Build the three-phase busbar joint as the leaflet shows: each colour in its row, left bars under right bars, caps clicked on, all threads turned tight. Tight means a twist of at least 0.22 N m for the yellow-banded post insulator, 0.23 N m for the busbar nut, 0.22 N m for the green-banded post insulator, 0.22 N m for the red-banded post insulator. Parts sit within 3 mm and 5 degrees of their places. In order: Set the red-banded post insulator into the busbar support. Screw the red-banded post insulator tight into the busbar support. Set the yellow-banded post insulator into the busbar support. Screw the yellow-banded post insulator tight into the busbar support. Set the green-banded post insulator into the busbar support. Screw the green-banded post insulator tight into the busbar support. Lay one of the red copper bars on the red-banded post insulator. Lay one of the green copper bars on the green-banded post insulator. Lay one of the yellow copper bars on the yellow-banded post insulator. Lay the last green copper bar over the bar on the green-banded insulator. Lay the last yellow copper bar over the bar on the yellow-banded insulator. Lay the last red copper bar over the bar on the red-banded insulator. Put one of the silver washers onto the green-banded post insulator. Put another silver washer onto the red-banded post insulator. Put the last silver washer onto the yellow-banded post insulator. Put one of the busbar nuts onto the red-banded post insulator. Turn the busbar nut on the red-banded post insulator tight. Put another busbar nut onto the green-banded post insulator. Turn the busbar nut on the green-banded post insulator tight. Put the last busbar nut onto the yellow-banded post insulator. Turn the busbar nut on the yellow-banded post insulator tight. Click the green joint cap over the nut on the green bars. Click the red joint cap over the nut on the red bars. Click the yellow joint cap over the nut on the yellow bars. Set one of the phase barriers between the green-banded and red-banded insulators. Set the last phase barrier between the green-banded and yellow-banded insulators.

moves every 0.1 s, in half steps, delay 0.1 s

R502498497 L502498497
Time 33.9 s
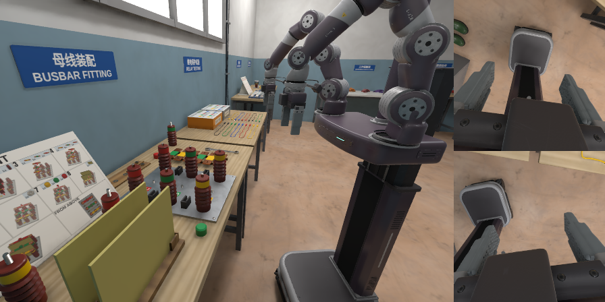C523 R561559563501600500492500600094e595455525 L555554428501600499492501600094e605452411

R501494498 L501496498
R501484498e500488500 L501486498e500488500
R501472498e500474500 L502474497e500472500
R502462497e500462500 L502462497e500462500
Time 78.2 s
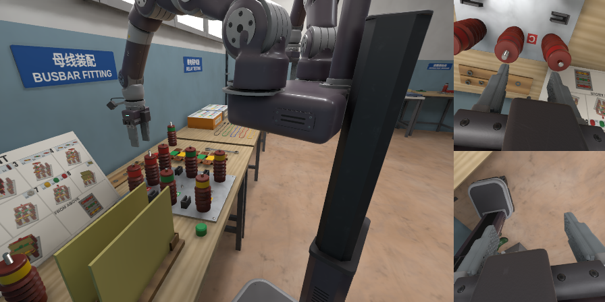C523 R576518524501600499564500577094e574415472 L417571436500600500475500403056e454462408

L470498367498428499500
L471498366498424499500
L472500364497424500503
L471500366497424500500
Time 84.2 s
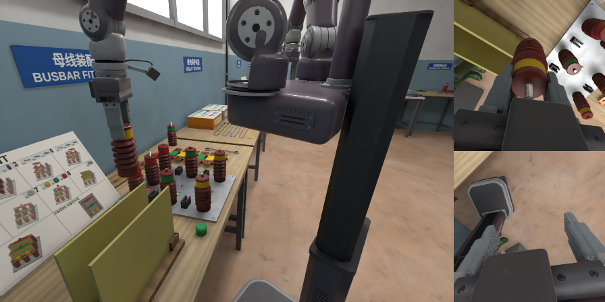C523 R576518524501600499564500577094e574415472 L437540374500600499480501598046e471423368

L596498603503424500500
L594504605503424500500
L594514602501424498500
L591524600501426498500
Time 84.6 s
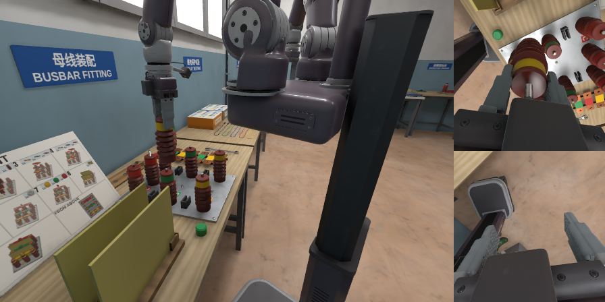C523 R576518524501600499564500577094e574415472 L457542397500600500431500573046e480421380

L589536599503426500500
L583552594503426500500
L574568585503428500500
L565590571503436500500e513576601
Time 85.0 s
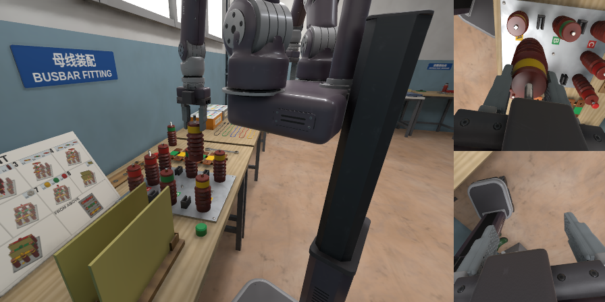C523 R576518524501600499564500577094e574415472 L474552418500600499403500526046e487427398

L553604556501448498500
L536612539501462498500
L521612522503474500500
Re500502500 L510588507502484501500e501588533
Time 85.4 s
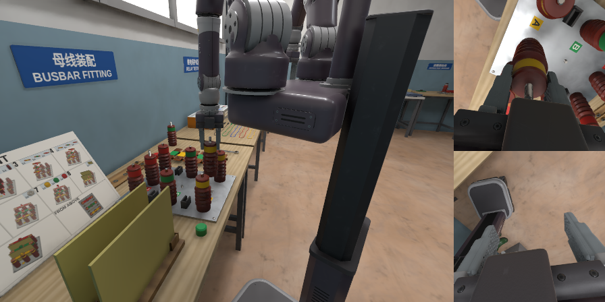C523 R576518524501600499564500577094e574415473 L484576430500600499400500492046e489446418

Re500504500 L504556498e503560507
L502524497e503530500
Le501508498
hold
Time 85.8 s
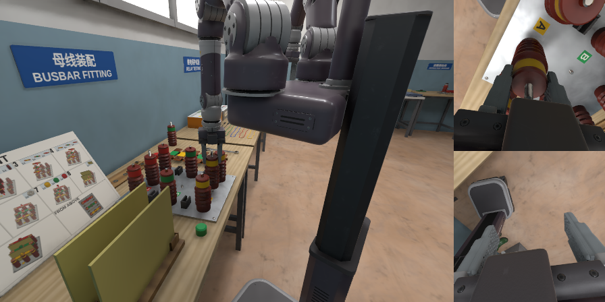C523 R576518524501600499564500577094e574415472 L485587430500600500401500487046e489460422

L500496497
hold
hold
hold
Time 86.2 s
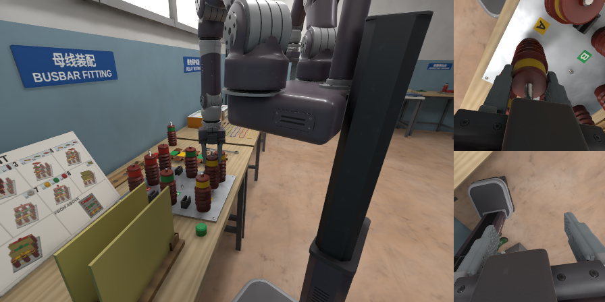C523 R576518524501600499564500577094e574415472 L485587430500600500401500487046e489460423

hold
hold
L500496497
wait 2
L501496496
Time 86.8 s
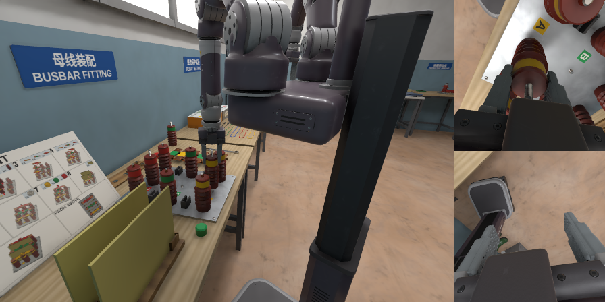C523 R576518524501600499564500577094e574415472 L485587430500600500401500487046e488460423

hold
Re500500500 L501502496e502506494
Re500500500 L502512497e503518492
Re500500500 L501518498498500499500e501522496
L502516497e500522503
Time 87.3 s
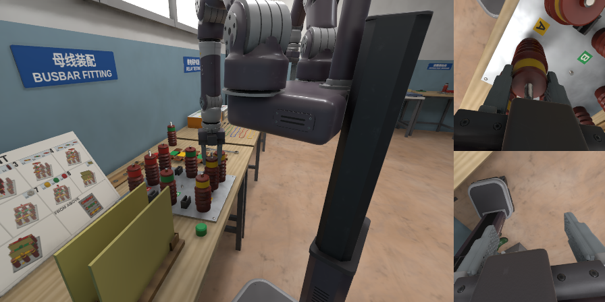C523 R576518524501600499564500577094e574415472 L485589430500600500401500487046e489462422

Re500500500 L500514497e500518500
L500510497
L500510497
hold
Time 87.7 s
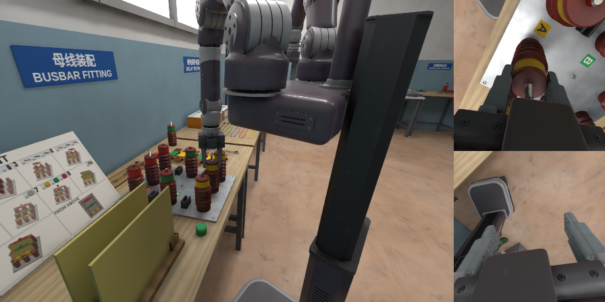C523 R576518524501600499564500577094e574415472 L485592430501600498401501487046e489465422

hold
hold
L500498497
L501486496
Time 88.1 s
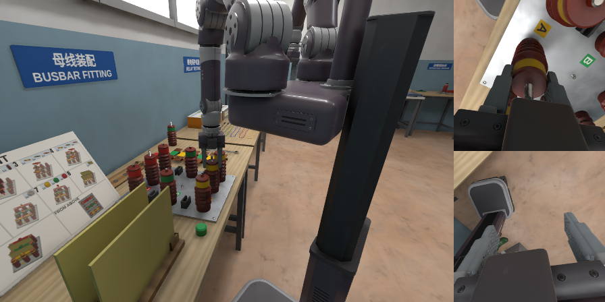C523 R576518524501600499564500577094e574415472 L485592430501600498401501487046e489465422

L501472496
L500466497
L501478496
hold
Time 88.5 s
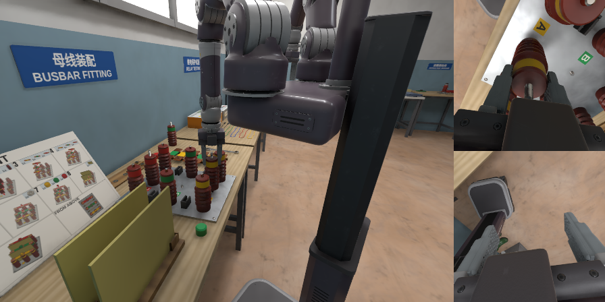C523 R576518524501600499564500577094e574415472 L485588430501600499401500487046e489461422

hold
hold
L500506500
L500516500
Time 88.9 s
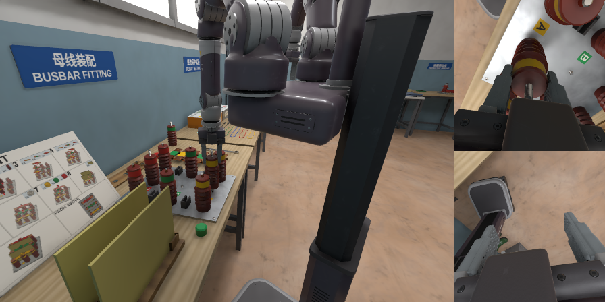C523 R576518524501600499564500577094e574415472 L485587430501600499401500487046e489460422

Re502500501 L501520498e502524497
L501516498e504522495
Re500500500 L501512496e501518496
L501510496502500501500
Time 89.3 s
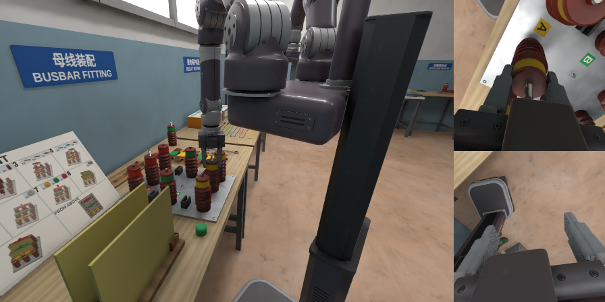C523 R576518524501600499564500577094e574415472 L485592431501600499401500487046e489465422

hold
hold
L500500497
hold
hold
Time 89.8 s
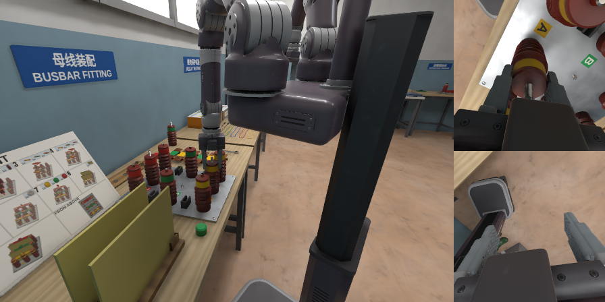C523 R576518524501600499564500577094e574415472 L485593430500600499401500487046e489467422

L500500497500548500500
L500500497500598500500
L500500497500618500500
L500500497500618500500
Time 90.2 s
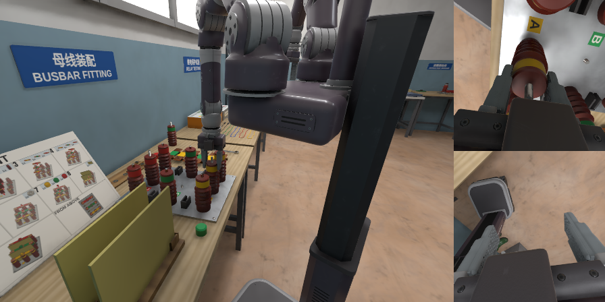C523 R576518524501600499564500577094e574415472 L485593430500600499405501533046e488467423

L500500497500620500500
L500500497501618498500
L501500498501618498500
L501500498501618498500
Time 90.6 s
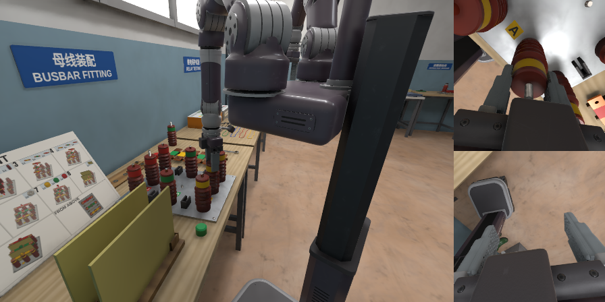C523 R576518524501600499564500577094e574415472 L485593430500600499466501594046e489467422

L501500498501618498500
L501498498501616498500
L502498497501618498500
L502498497501618498500
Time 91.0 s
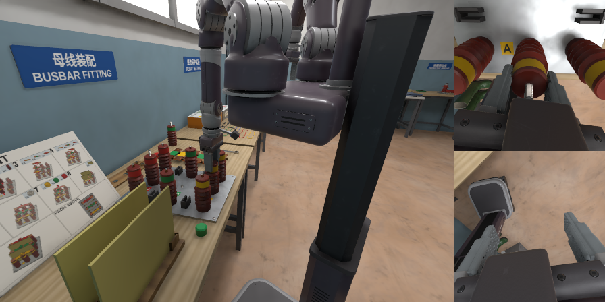C523 R576518524501600499564500577094e574415472 L485593430499600499551501586046e489467422

L502498497501618498500
L502498497501618498500
L502498497501618498500
L502498497500618497500
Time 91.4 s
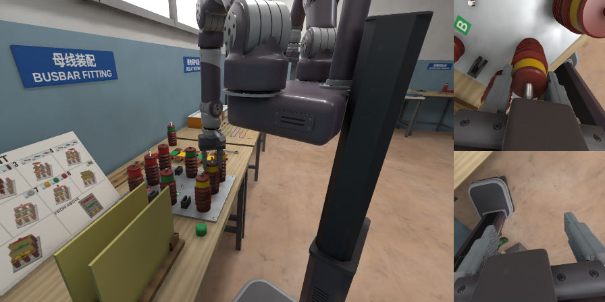C523 R576518524501600499564500577094e574415472 L484593430499600500599501515046e489467422

L502498497500618497500
L502498497500618497500
L504498495500618497500
L505498496500618497500
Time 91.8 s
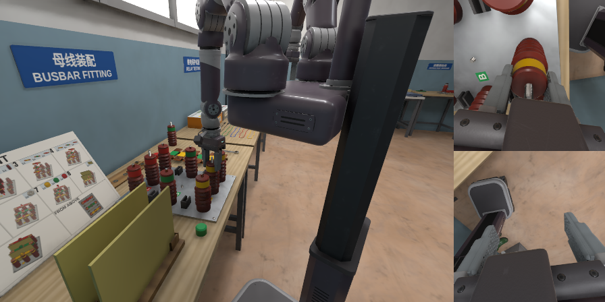C523 R576518524501600499564500577094e574415472 L484594430499600500574500432046e489467422

L505498496500618497500
L504498495500618497500
L504498495500618497500
L505498494500616497500
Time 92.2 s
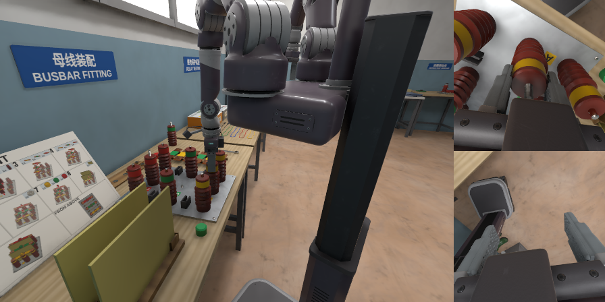C523 R576518524501600499564500577094e574415472 L484594431499600500494500400046e489467422

L505498494500616497500
L505498494500610497500
L505498494500568497500
L505498494500524497500
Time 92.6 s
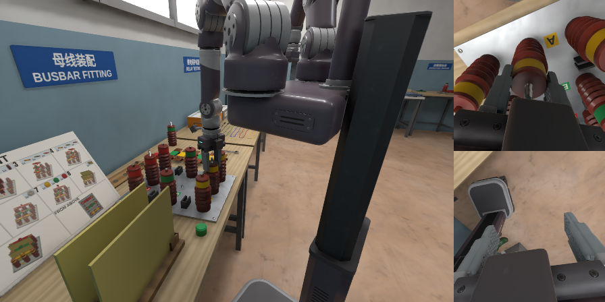C523 R576518524501600499564500577094e574415472 L484594431499600500423500436046e489467422

hold
hold
L505500494498498499510
hold
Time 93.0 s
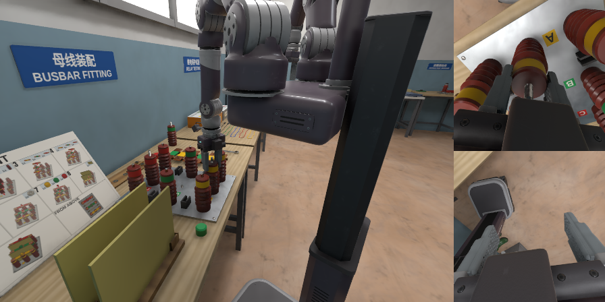C523 R576518524501600499564500577094e574415472 L484594431499600500420500440046e489467422

hold
hold
L500500497500490497500
L500498497500450500500
